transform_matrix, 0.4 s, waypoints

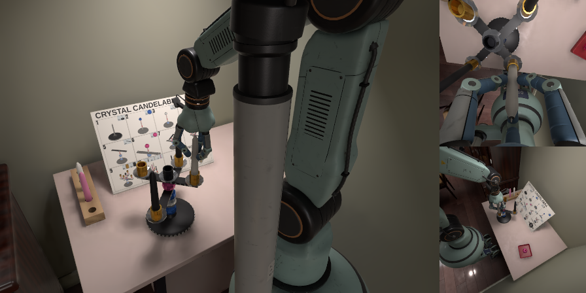R 295 -1 294, 1 1 -100, -55 -83 -2, 19, tips 0 -18 145, 14 9 144, -15 9 145. Base. Camera -165 403 769, 54 -59 -59, -70 -71 7
matrix: 0.833 -0.554 0.015 0.295 -0.554 -0.833 0.009 -0.001 0.007 -0.016 -1.000 0.294; gripper: 0.019; thumb: 0.000 -0.018 0.145; index: 0.014 0.009 0.144; middle: -0.015 0.009 0.145
base: 0.000 0.000 0.000

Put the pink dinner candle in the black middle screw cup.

matrix: 0.833 -0.553 0.015 0.297 -0.554 -0.833 0.009 0.002 0.007 -0.016 -1.000 0.378; gripper: 0.034; thumb: 0.000 -0.025 0.146; index: 0.022 0.013 0.146; middle: -0.022 0.012 0.146
